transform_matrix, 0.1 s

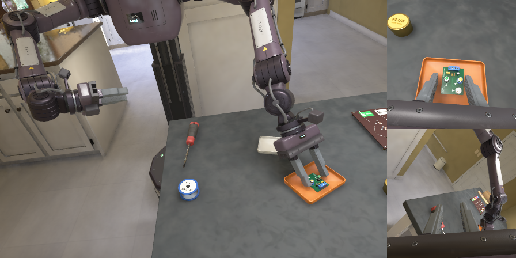R 528 -12 207, -51 83 -24, 44 48 76, 30. L 726 492 20, 56 33 -76, 50 -86 0, 47. Camera 1172 293 537, -79 -14 -59, -6 99 -16
right matrix: -0.742 0.439 -0.507 0.528 -0.279 0.485 0.829 -0.012 0.609 0.757 -0.238 0.207; gripper: 0.030
left matrix: 0.656 0.502 0.564 0.726 0.380 -0.865 0.328 0.492 0.652 -0.001 -0.758 0.020; gripper: 0.047

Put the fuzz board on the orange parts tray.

right matrix: -0.743 0.437 -0.507 0.528 -0.280 0.484 0.829 -0.012 0.607 0.758 -0.238 0.207
left matrix: 0.656 0.502 0.564 0.723 0.379 -0.865 0.329 0.491 0.653 -0.002 -0.757 0.038
